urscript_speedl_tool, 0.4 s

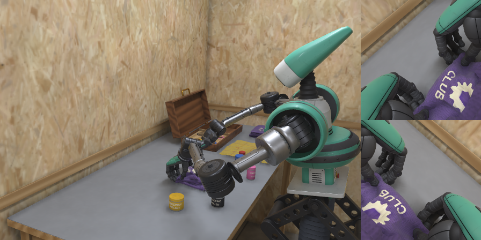R 76 673 1611, -1 99 -14, -100 0 10, 2, tips 18 45 121, 21 63 126, 4 62 125, -13 56 122, -28 58 109. L 19 672 1499, 11 99 9, 65 0 -76, 3, tips 18 -44 121, 20 -62 125, 4 -62 125, -13 -56 122, -28 -58 109. Base. Camera 690, 1 26 96, 100 -2 0

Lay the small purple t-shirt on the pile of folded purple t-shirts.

speedl(in_tool([0.004, -0.004, -0.031, -0.02, -0.02, -0.03]), a=5) # right
rq_move(255) # right
set_thumb([0.000, 0.000, 0.000]) # right
set_index([0.000, 0.000, 0.000]) # right
set_middle([0.000, 0.000, 0.000]) # right
set_ring([0.000, 0.000, 0.000]) # right
set_little([0.000, 0.000, 0.000]) # right
speedl(in_tool([0.004, 0.004, -0.031, 0.00, 0.00, 0.00]), a=5) # left
rq_move(255) # left
set_thumb([0.000, 0.000, 0.000]) # left
set_index([0.000, 0.000, 0.000]) # left
set_middle([0.000, 0.000, 0.000]) # left
set_ring([0.000, 0.000, 0.000]) # left
set_little([0.000, 0.000, 0.000]) # left
set_base([0.000, 0.000, 0.000])
